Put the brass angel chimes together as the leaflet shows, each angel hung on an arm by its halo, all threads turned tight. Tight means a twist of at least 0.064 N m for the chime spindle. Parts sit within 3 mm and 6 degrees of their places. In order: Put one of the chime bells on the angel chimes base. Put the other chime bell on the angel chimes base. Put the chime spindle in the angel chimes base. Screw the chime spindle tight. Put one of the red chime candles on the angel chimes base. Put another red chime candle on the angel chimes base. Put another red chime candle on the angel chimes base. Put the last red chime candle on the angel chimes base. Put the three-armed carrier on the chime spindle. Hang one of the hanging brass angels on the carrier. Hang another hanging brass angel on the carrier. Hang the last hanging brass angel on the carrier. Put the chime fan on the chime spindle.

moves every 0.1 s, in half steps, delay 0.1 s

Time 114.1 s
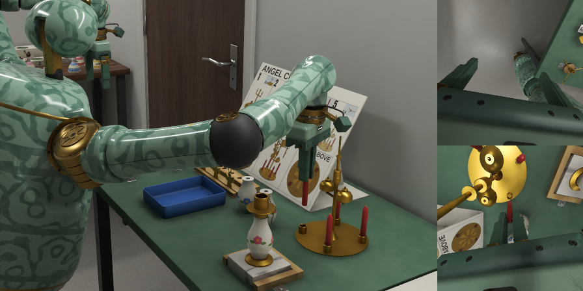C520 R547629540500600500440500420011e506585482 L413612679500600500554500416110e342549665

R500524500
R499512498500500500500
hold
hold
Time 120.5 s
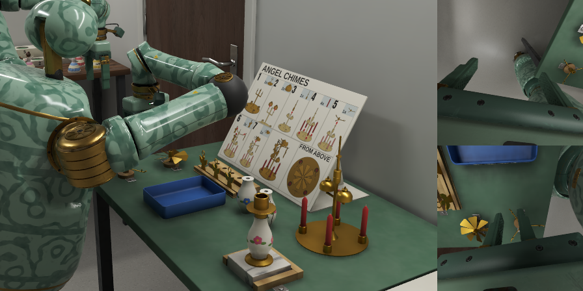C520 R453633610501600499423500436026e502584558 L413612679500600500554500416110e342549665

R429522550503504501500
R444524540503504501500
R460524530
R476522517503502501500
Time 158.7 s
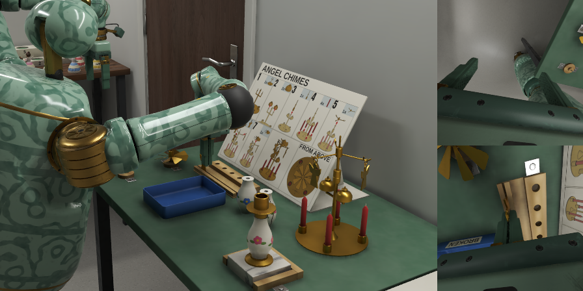C520 R495648620500600500587500549002e507587549 L413612679500600500554500416110e342549665

R512466487500520500500
R523466476500530500500
R531466469500536500500
R534468466500538500500
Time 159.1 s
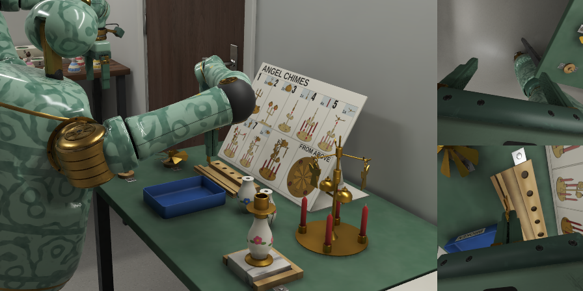C520 R500641615500600500595500530002e508584544 L413612679500600500554500416110e342549665

R536470463500536500500
R537472463499536498500
R539474462499538498500
R539474462500538500500
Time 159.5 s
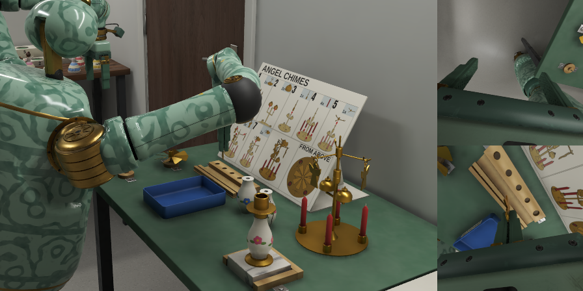C520 R508635607500600500600500502002e510581535 L413612679500600500554500416110e342549665

R539476460500538500500
R539476460500538500500
R539476462500536500500
R539478462498536501500
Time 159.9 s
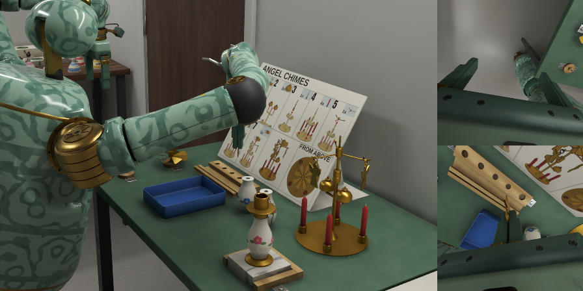C520 R516629599500600501597500474002e512579527 L413612679500600500554500416110e342549665

R539478460498538501500
R541478460499538498500
R541480460499538498500
R541480461500538500500
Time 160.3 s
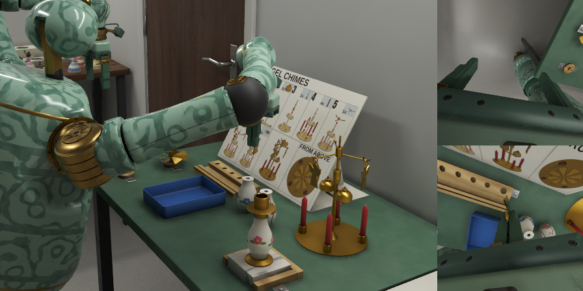C520 R525625590500600500585500447002e512577520 L413612679500600500554500416110e342549665

R539480462500536500500
R541480460499536498500
R541480460499538498500
R541482461500538500500
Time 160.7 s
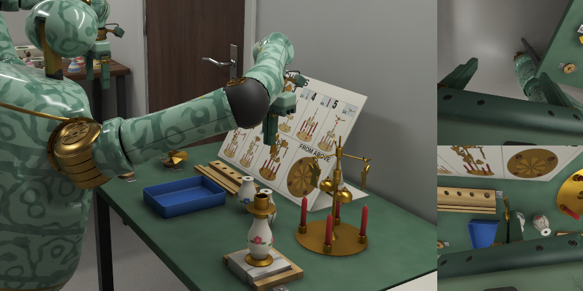C520 R534621582500600500567500426002e512576514 L413612679500600500554500416110e342549665

R541482460500536500500
R541482460500536500500
R539482460498538501500
R541484460497538499500
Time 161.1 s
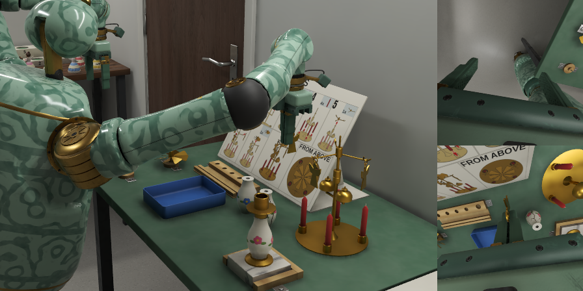C520 R543617573499600500543501410002e511575510 L413612679500600500554500416110e342549665

R541486461499536498500
R541486460500536500500
R541486460500538500500
R539488462499536498500
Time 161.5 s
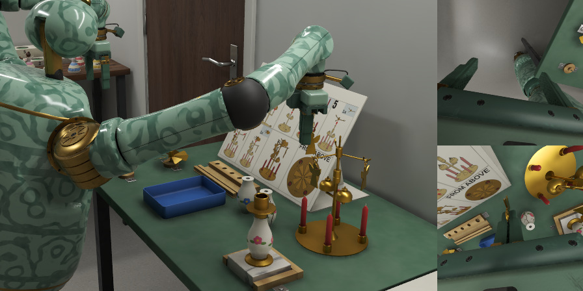C520 R551615565499600500520500402002e511575508 L413612679500600500554500416110e342549665

R536490465499532498500
R528494471500526500500
R521498477500520500500
R516502486499514498500
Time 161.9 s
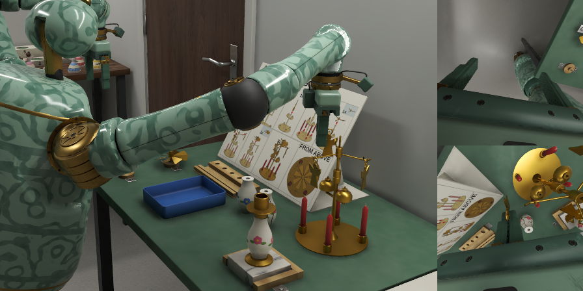C520 R558613558500600500497500400002e510575507 L413612679500600500554500416110e342549665

R508504493499508498500
R503504497
hold
R499498498500500500500
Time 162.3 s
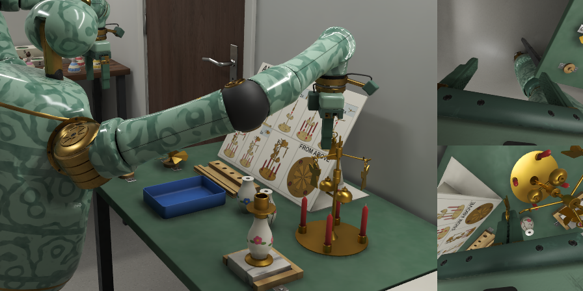C520 R560615557500600500492500400002e511575507 L413612679500600500554500416110e342549665

hold
R497498499
R497500492
R495502487
R496502482
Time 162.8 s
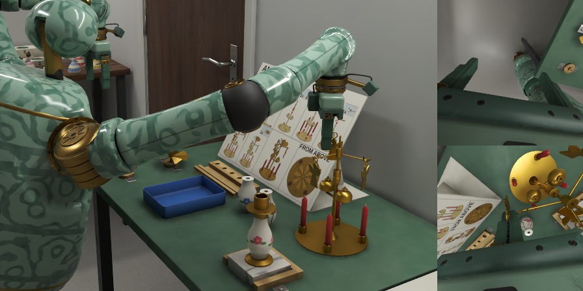C520 R560615555500600500492500400002e510576505 L413612679500600500554500416110e342549665

R498502482
R498504484
R498506484
R497506486
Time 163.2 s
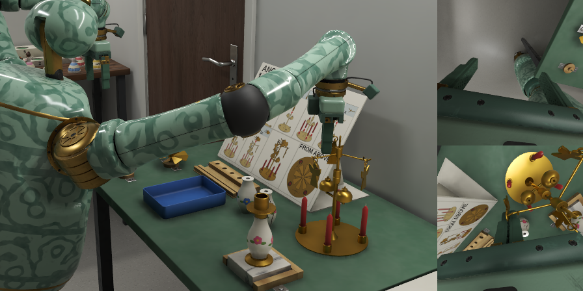C520 R559616552500600500492500400002e510576502 L413612679500600500554500416110e342549665

R498506488
R499506492
R499506496
R497504499
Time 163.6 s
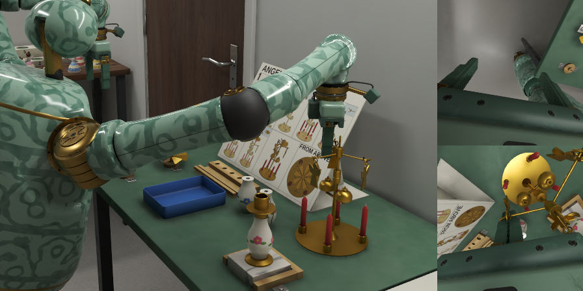C520 R559617550500600500492500400002e510577499 L413612679500600500554500416110e342549665

R498502501
R500502500
hold
hold
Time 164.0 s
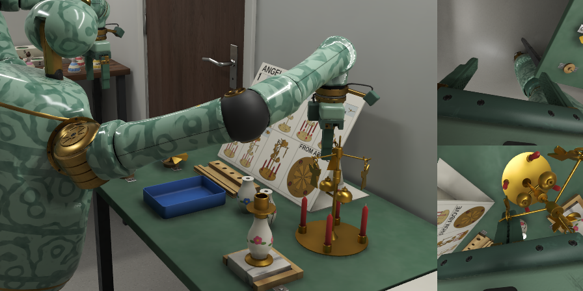C520 R559618550500600500492500400002e510578499 L413612679500600500554500416110e342549665

hold
R497498499500500500513
hold
hold
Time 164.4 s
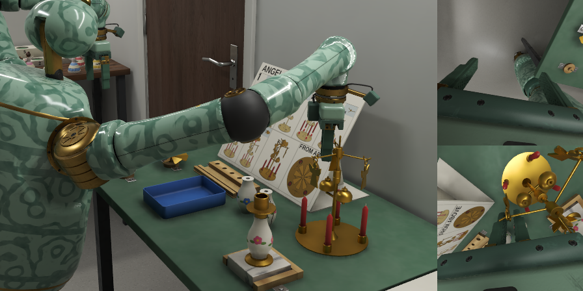C520 R559618550500600500492500400015e510578499 L413612679500600500554500416110e342549665

R500498500
R500490500
R500478500
R499462498
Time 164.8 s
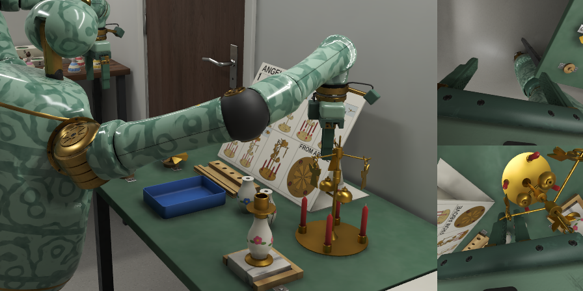C520 R559616550500600500492500400015e510577500 L413612679500600500554500416110e342549665

R497448499
R483448513500498500512
R459464539500492500500
R439486559500490500500
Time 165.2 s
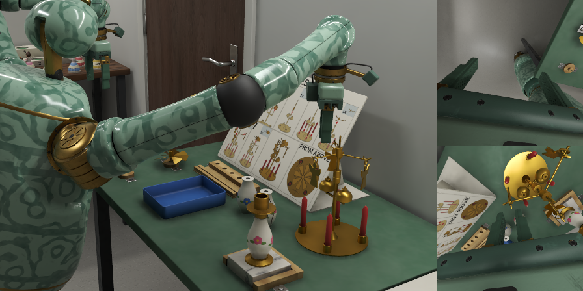C520 R555606554500600500495500400027e508571503 L413612679500600500554500416110e342549665

R427500569500490500500
R424512573500490500500
R424518573500490500500e511512530
R423522573501488502500e512518534
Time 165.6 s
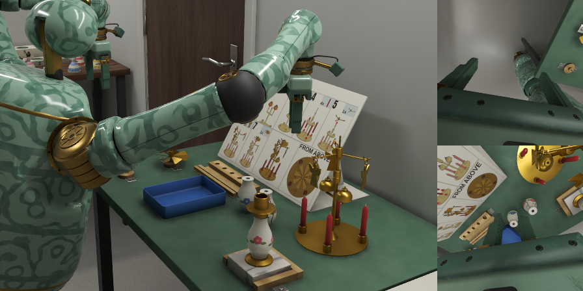C520 R542608568501600500501500400027e509571505 L413612679500600500554500416110e342549665

R424522573501488502500
R423524573501490502500
R423526575501490502500
R425526574503488501500
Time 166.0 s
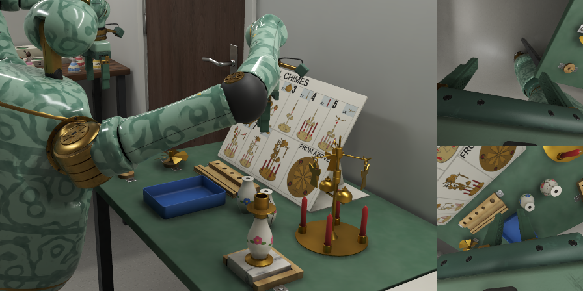C520 R523613586500600499511499401027e511575517 L413612679500600500554500416110e342549665

R426526572502488499500
R424526571500490500500
R424528573501490502500
R426528572503488501500
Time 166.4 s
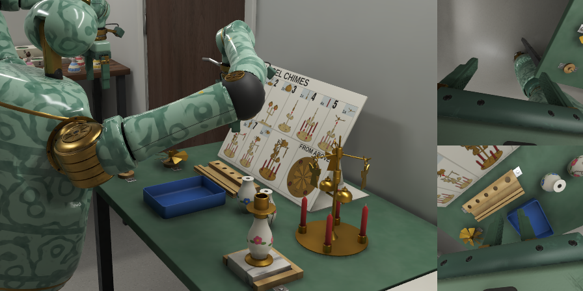C520 R507619602500600499519499402027e510577531 L413612679500600500554500416110e342549665

R426530572503488501500
R426530572500490500500
R426532572500490500500
R426532570502488499500
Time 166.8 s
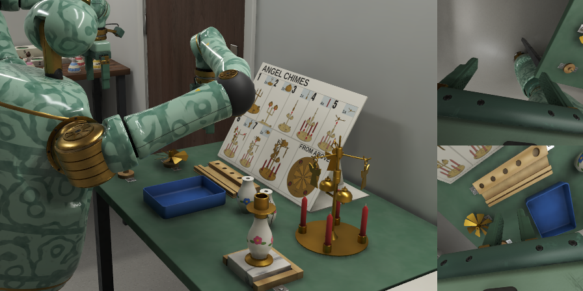C520 R494625616500600499526499403027e507580544 L413612679500600500554500416110e342549665

R427532569503488501500
R431532568503490501500
R436534564502490499500
R445530554502492499500
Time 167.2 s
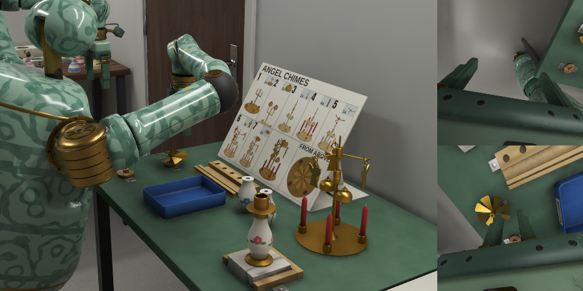C520 R477633632500600499535499406027e497585564 L413612679500600500554500416110e342549665

R454526543503494501500
R470522528501496502500
R483518517500496500500
R491512510
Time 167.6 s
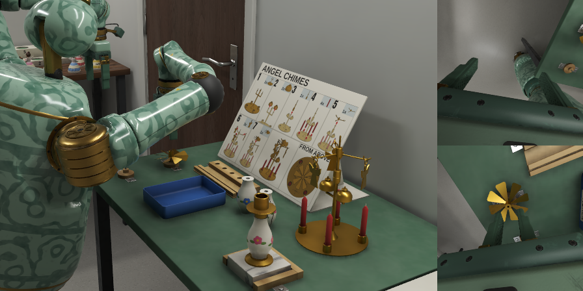C520 R470638639500600499538499408027e491588571 L413612679500600500554500416110e342549665

hold
hold
hold
R501508497
R501518497
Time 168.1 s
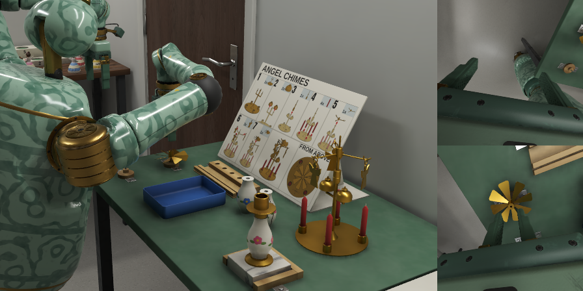C520 R469639640500600500539500408027e491589571 L413612679500600500554500416110e342549665

R504530499
R504538499
R503538497
R501530497
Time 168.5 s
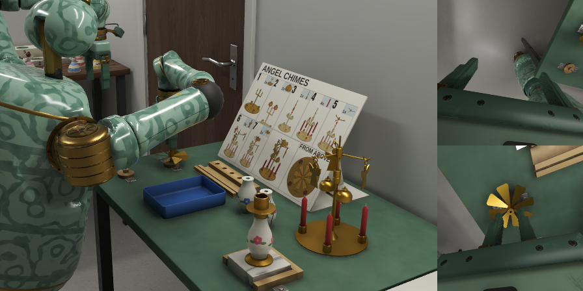C520 R470647640500600500539500408027e492594571 L413612679500600500554500416110e342549665

R499518498
R500508500
R500504500
hold
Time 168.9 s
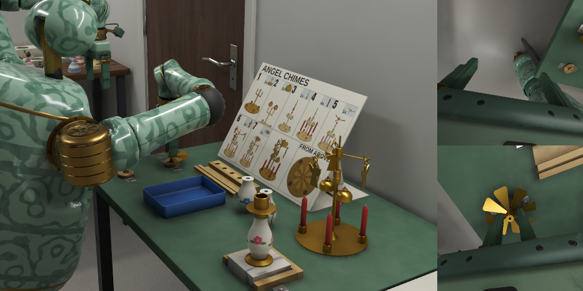C520 R470650639500600500539500408027e493595571 L413612679500600500554500416110e342549665

hold
R499498498502500499474
hold
R499498498500500500500
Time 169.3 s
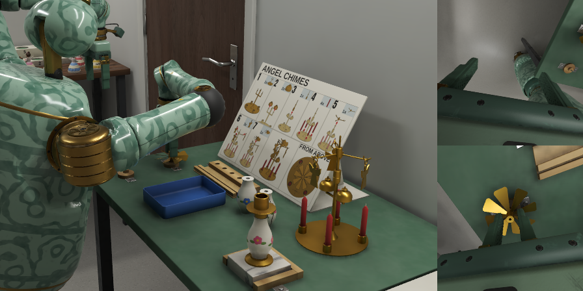C520 R470650639500600500539500408013e493595571 L413612679500600500554500416110e342549665

hold
hold
hold
R498486501
R497474499e500494500
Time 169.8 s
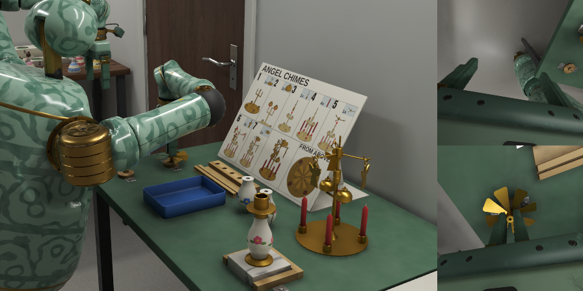C520 R470650639500600500539500408013e493595571 L413612679500600500554500416110e342549665

R499460498e498482501
R505448496
R518440480
R535438462
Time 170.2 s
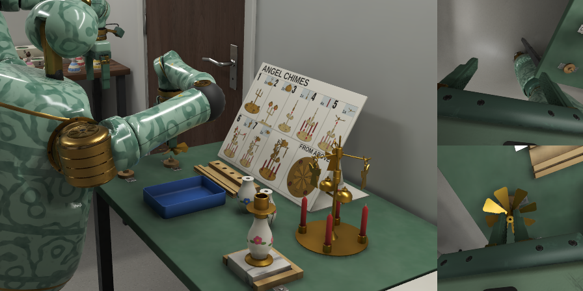C520 R471641639500600500539500408013e494589569 L413612679500600500554500416110e342549665

R552442445500502500500
R564444436
R565446429498502501500
R567448428
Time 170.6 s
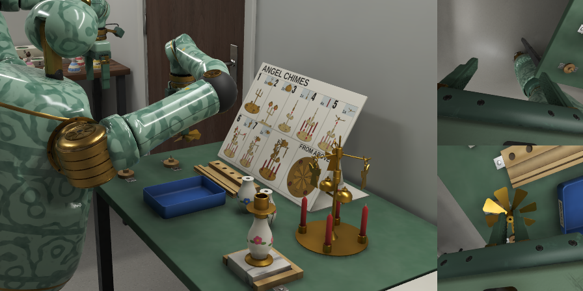C520 R481630629500600501538501407013e500583559 L413612679500600500554500416110e342549665

R569450428498502501500
R571452427
R570454425497502499500
R569456426497502499500
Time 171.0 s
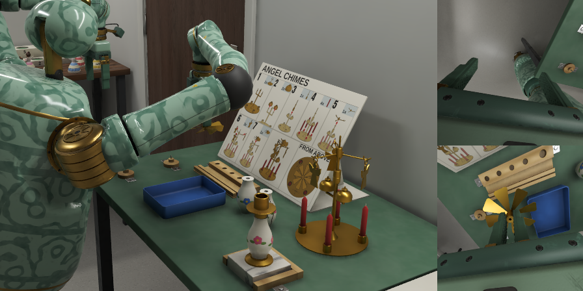C520 R497618611500600501537501407013e507575539 L413612679500600500554500416110e342549665

R571456427
R573456426500502500500
R572456424
R570458425497502499500
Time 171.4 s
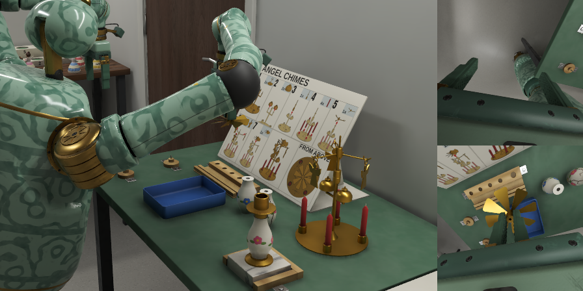C520 R513608595500600501535501406013e508570523 L413612679500600500554500416110e342549665

R571460427497502499500
R573460426
R574460424500502500500
R574460424499504498500
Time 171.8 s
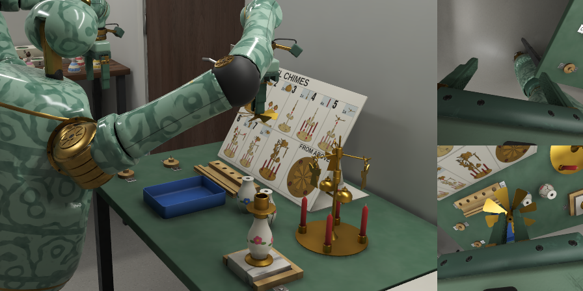C520 R528600579500600501535501406013e506565512 L413612679500600500554500416110e342549665

R572462424
R572464424
R569468428497502499500
R563472434
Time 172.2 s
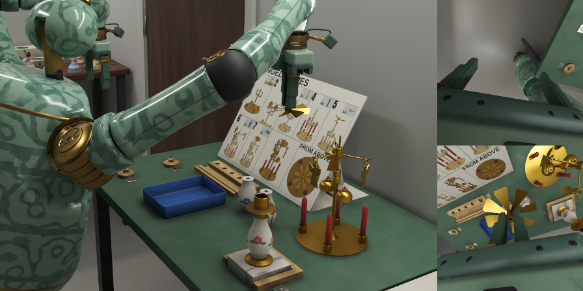C520 R544592563500600501533501406013e503561508 L413612679500600500554500416110e342549665

R553478446
R542486457499502498500
R529494470
R516500481
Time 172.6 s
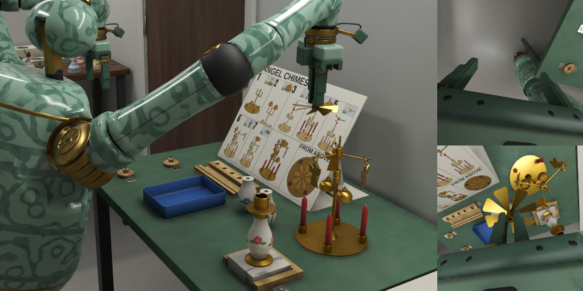C520 R554588552500600501532501405013e503560509 L413612679500600500554500416110e342549665

R507502491
hold
hold
hold
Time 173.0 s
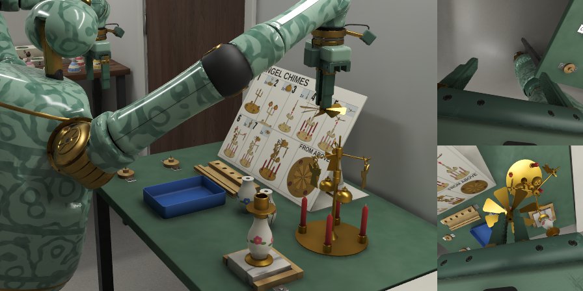C520 R556589550500600500532500405013e503560508 L413612679500600500554500416110e342549665

R504500488
R513502472
R520506456
R526510448
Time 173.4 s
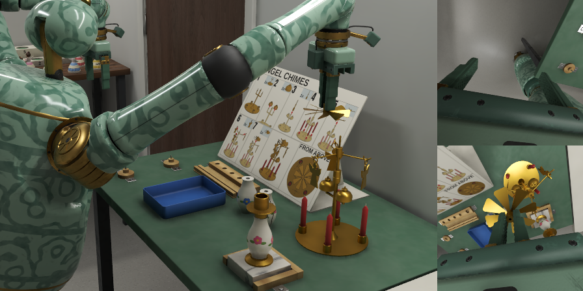C520 R558590545500600500532500405013e503561506 L413612679500600500554500416110e342549665

R524516451
R517520460
R510518475
R506510487
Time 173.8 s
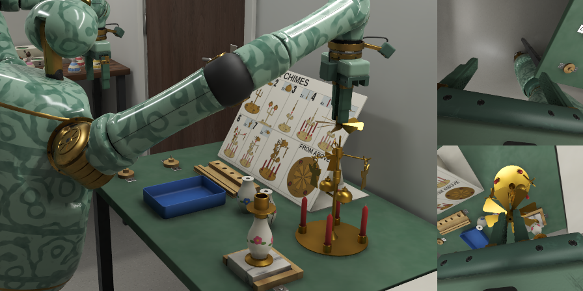C520 R562594536500600500532500405013e504563502 L413612679500600500554500416110e342549665

R502502493
hold
hold
hold
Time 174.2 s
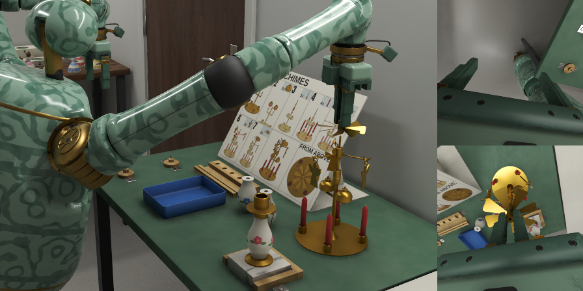C520 R563594536500600500532500405013e504564501 L413612679500600500554500416110e342549665

R500500500
R500504500
R498508501
R498508501
R497508499
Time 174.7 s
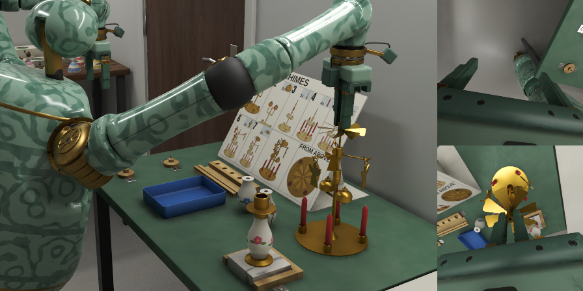C520 R563596536500600500532500405013e504564501 L413612679500600500554500416110e342549665

R499510498
R499510498
R500510500
R500510500
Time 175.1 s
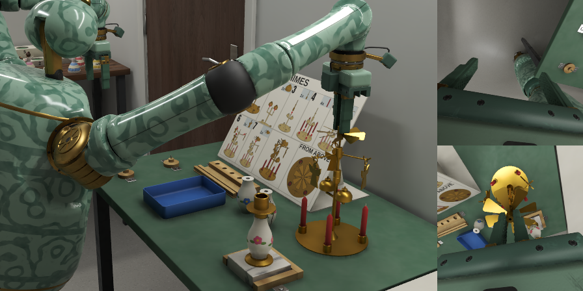C520 R563598536500600500532500405013e504565500 L413612679500600500554500416110e342549665

R498510501
R498510501
R500510500
R500510500
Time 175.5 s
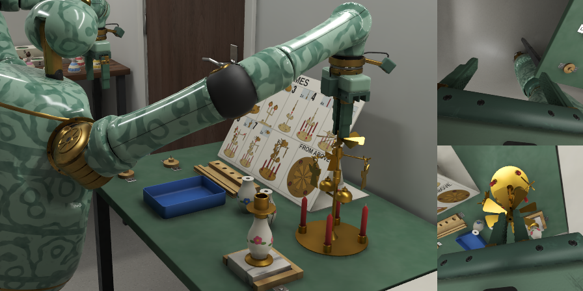C520 R563600536500600500532500405013e505567498 L413612679500600500554500416110e342549665

R500510500
R500510500
R500508500
R500508500
